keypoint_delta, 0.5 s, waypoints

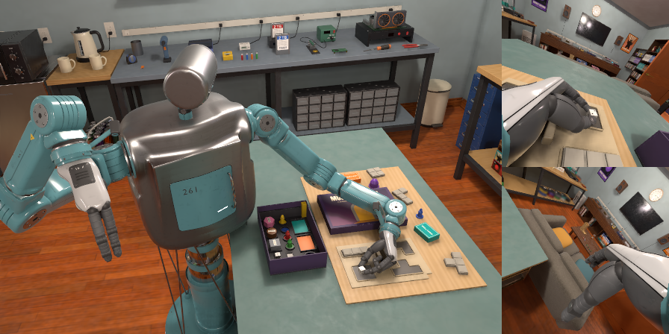R -289 483 537, 0 100 0, 44 0 -90, 96, tips 15 -12 123, 21 106 124, 4 106 125. L 286 935 825, -84 41 -35, -39 1 92, 3, tips 16 -34 124, 17 -60 125, 7 -45 63. Base. Camera 958, -3 56 83, 100 6 0

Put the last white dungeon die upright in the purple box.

R500500500 L492424499502507505497507512t501489497i501512496m500500500 B500500500
